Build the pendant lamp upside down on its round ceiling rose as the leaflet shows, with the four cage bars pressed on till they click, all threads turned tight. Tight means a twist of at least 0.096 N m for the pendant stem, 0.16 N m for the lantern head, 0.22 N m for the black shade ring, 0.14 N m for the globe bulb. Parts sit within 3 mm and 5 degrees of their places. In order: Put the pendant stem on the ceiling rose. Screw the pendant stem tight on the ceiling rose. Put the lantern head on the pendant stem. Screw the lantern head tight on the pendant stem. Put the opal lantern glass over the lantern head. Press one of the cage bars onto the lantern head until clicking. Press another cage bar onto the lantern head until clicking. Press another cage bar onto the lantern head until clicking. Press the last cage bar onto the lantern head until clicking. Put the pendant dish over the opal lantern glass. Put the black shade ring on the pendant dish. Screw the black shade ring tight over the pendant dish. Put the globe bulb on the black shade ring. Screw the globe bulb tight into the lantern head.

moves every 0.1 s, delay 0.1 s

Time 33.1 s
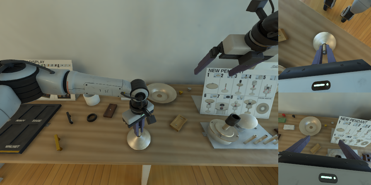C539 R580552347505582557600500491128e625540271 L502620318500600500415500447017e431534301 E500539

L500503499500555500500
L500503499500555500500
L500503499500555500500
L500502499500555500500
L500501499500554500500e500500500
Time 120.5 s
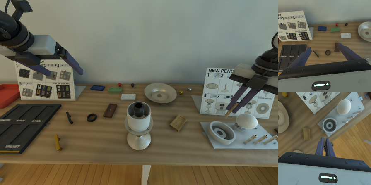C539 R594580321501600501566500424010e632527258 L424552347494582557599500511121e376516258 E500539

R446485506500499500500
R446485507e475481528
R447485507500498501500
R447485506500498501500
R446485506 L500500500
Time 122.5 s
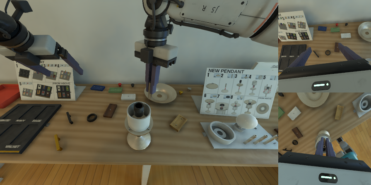C539 R514564330500600500571500429010e579509294 L424552347494582557599500511121e376516258 E500539

R498531498
R499529499
R499518499e503505501
R499506500
R500500500
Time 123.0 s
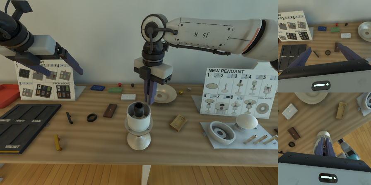C539 R513577329500600500571500429010e580514296 L424552347494582557599500511121e376516257 E500539

hold
hold
hold
R500510500500499500500
R500521500
R500521500
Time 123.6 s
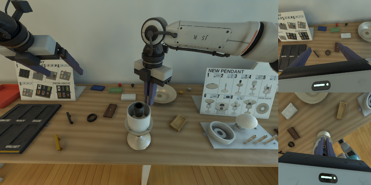C539 R513581329501600500571500430010e580515296 L424552347494582557599500511121e376516258 E500539

R500514500500500501500
R500509499
R500507500
R500506500
R500505500
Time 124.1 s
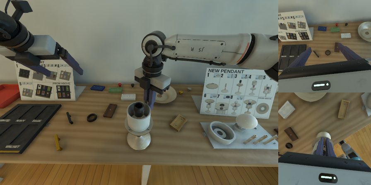C539 R513587329500600500571500430010e581519297 L424552347494582557599500511121e376516258 E500539

R500504500
hold
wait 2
R500501500
R500503500
R500506500
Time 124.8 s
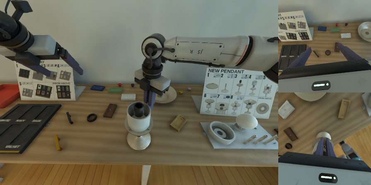C539 R513589329500600500571500430010e581520298 L424552347494582557599500511121e376516258 E500539

R500507500
R500509500
R500512500
R500512500
R500511499
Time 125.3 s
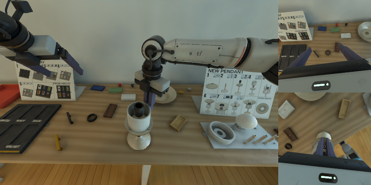C539 R513590330500600500571500430010e581520298 L424552347494582557599500511121e376516258 E500539

R500505499
R500499499
R500497499
hold
hold
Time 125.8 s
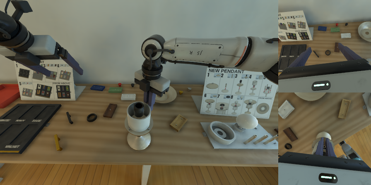C539 R513589329500600500571500430010e581520297 L424552347494582557599500511121e376516257 E500539

hold
R500499500
R500500500500500500520
hold
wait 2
R500497500
